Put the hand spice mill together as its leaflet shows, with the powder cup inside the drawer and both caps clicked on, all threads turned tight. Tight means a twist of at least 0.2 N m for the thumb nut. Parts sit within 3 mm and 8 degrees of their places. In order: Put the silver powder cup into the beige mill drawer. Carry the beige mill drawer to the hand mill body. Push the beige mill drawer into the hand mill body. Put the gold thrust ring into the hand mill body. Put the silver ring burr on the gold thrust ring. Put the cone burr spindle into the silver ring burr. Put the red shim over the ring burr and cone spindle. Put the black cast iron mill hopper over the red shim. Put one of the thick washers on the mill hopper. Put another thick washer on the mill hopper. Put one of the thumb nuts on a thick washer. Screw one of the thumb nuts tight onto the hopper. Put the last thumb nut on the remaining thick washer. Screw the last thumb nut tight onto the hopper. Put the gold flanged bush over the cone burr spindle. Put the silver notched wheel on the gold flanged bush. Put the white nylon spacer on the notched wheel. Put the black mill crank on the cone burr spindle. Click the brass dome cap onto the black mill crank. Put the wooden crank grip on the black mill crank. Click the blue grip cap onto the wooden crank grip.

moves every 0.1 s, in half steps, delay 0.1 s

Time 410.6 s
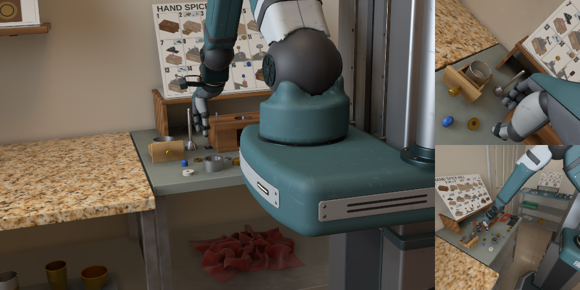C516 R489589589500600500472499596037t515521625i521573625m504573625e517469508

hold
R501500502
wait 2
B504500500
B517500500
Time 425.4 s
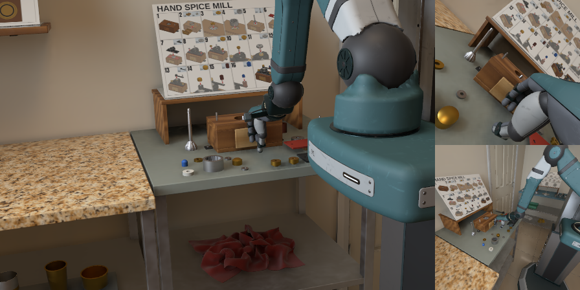C516 R523600591492596528475471592033t515523624i521571625m504569624e546475521

hold
Rm500506502
Rm500507503
R497502500i501501500m500508503
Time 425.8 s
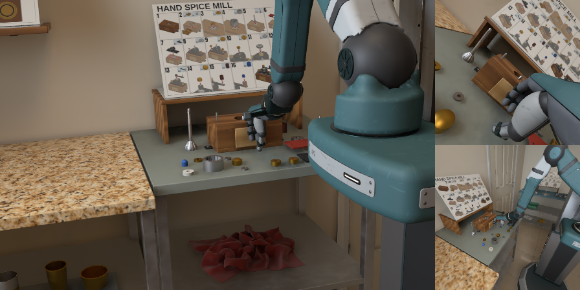C516 R523599591492595529475470592031t515523624i521571625m504567624e546475521

R493492483499498498500m500509503
R489482466499496498500m500509502
R482490454500494500500
R479506456500494500500m500498499
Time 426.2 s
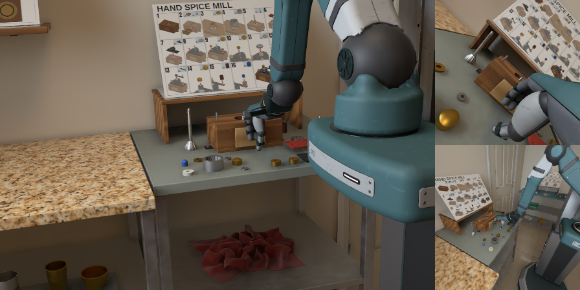C516 R522597587492595529473470592036t515523624i522572625m504576627e545472518

R484512474m500495499
R493506490499498498500
Rm500498499
R499500498500500500500
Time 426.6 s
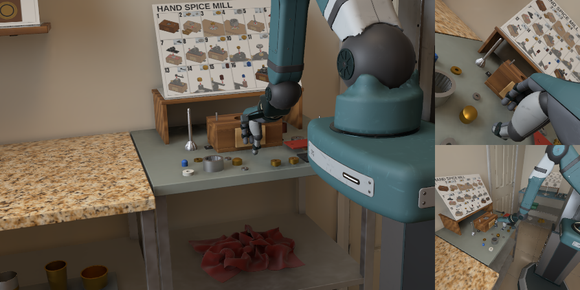C516 R519599582491596528470470591034t515522624i522572625m504572626e544472518

hold
hold
Rt500496501i499505502m500496498
Rt500486502i497516502m500483487
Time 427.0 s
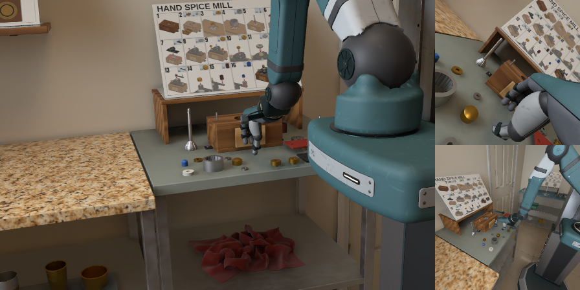C516 R519599582491596528470470591034t515522624i522572625m504572625e544472518

Rt500474501i495526500m501476471
Rt501471498i495526497m502478457
Rt501479496i497517496
hold
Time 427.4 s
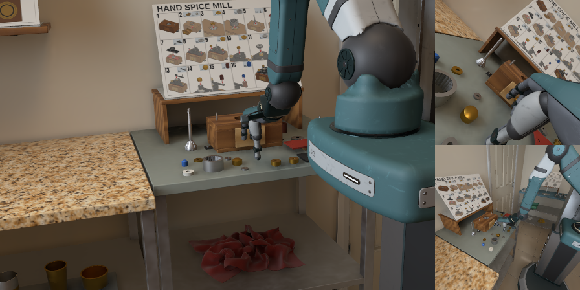C516 R519599582491596528470470591059t515498626i517598626m505546595e544472518

Rm501499494
Rm500500495
hold
hold
